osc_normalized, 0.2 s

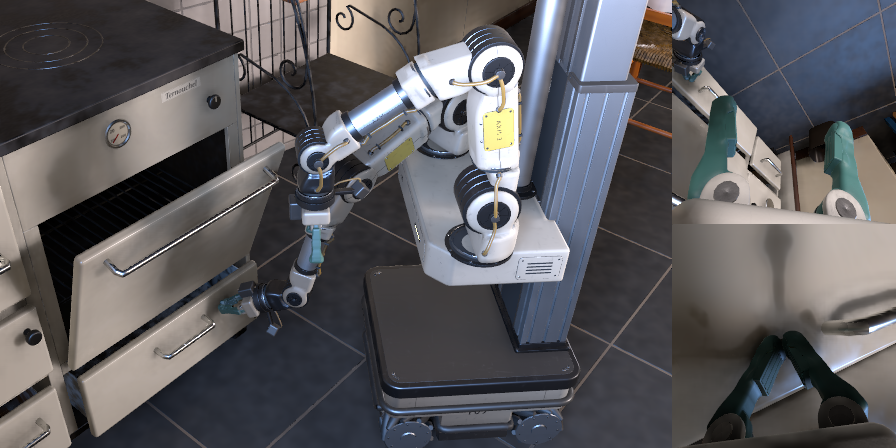R 564 -78 244, 89 -22 -41, 24 97 0, 0. L 370 194 648, 0 0 -100, 0 100 0, 72. Camera 448 1291 1525, -8 -79 -61, -100 9 2

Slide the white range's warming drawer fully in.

[0.065, -0.070, 0.002, 0.000, 0.000, 0.000, 1.00, -0.001, 0.001, 0.000, 0.000, 0.000, 0.000, -1.00]
